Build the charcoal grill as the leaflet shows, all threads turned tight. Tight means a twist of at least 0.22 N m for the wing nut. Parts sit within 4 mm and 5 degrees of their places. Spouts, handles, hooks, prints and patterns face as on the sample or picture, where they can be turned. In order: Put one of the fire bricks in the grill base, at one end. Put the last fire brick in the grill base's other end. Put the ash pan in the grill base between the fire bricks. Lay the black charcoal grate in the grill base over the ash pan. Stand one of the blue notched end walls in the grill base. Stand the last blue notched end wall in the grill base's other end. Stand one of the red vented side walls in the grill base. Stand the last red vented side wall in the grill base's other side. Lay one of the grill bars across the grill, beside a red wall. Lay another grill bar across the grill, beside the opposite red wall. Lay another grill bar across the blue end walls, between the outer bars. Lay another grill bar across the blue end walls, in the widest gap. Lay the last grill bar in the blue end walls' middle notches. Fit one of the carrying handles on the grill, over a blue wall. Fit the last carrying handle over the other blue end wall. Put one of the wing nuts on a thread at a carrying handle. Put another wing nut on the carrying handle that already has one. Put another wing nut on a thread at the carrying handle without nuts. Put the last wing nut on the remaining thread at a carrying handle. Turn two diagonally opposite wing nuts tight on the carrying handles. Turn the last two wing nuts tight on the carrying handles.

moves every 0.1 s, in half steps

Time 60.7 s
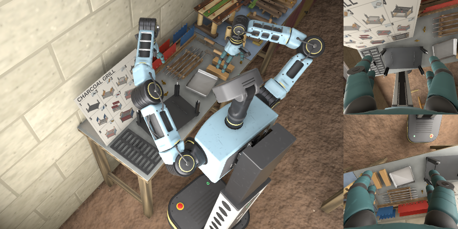C556 R578768505500600500423500436111t519434631i519566631m481566631r481434631e649719479 L481758488500600500577500564112t519566631i519434631m481434631r481566631e483718413

R501498496 L499500496
hold
R506496500499502502500
R517492507497504503500e511502491
R531486515496506507500e520504481 L501498496
R546482522492508512500e529508471
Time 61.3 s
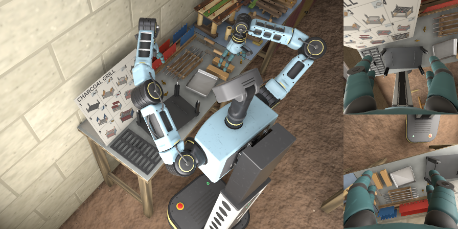C556 R580767507498600498422497438111t519434631i519566631m481566631r481434631e651720478 L481758488500600500577500564112t519566631i519434631m481434631r481566631e483718413

R559478526489508517500e538516463 L501498496
R569478527487508521500e546526459
R577480527486508527500e549536456
R582486525484508533500e550546457
R582492520482504539500e550556459
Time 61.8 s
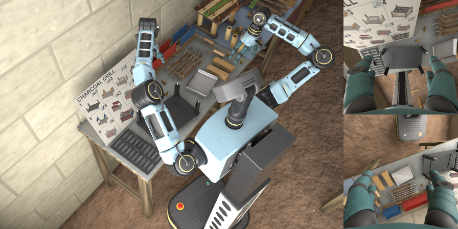C556 R594763512480597489421477444111t519434631i519566631m481566631r481434631e660725470 L481758488500600500577500564112t519566631i519434631m481434631r481566631e484718413

R576500517481502542500e546564464
R567506512482498545500e540570472
R556512508484494545500e530570482
R544516507487492544500e525570487
R534516506491492539500e519566491
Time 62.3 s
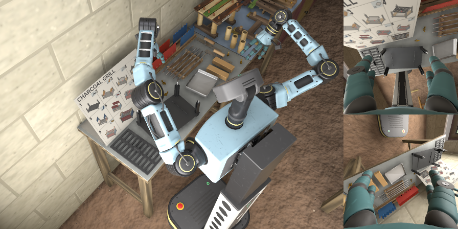C556 R605765515452585478433448446111t519434631i519566631m481566631r481434631e668738464 L481758488500600500577500564112t519566631i519434631m481434631r481566631e483718413

R524514503492492533500e511552499
R516512501495494524500e506540502
R509508498497496516500e504528501
hold
hold
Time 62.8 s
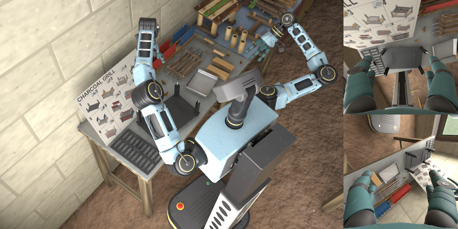C556 R607766515441577474443438446111t519434631i519566631m481566631r481434631e670746463 L481758488500600500577500564112t519566631i519434631m481434631r481566631e483718413

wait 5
R499498496
R500498494
hold
hold
hold
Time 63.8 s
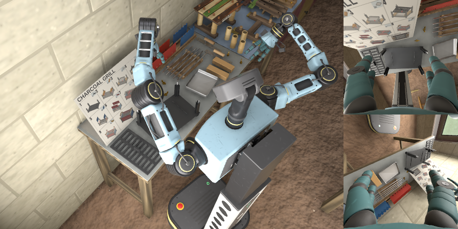C556 R607766515442577474443438446111t519434631i519566631m481566631r481434631e670746462 L481758488500600500577500564112t519566631i519434631m481434631r481566631e483718413

R498500499504494501500t500506500i500494500m500494500r500506500 L494500484502498499500t500494500i500506500m500506500r500494500
R495506503510488503500t500512500i500488500m500488500r500512500 L488502469505498497500t500488500i500512500m500512500r500488500
R489514507520474504500t500511500 L476502441508496494500t500488500i500512500m500512500r500488500
R484524512531462507500t500511500i500489500m500489500r500511500 L466504411511492491500t500489500i500511500m500511500r500489500
R480530517539450508500t500511500i500489500m500489500r500511500 L458506383516490488500t500489500i500511500m500511500r500489500
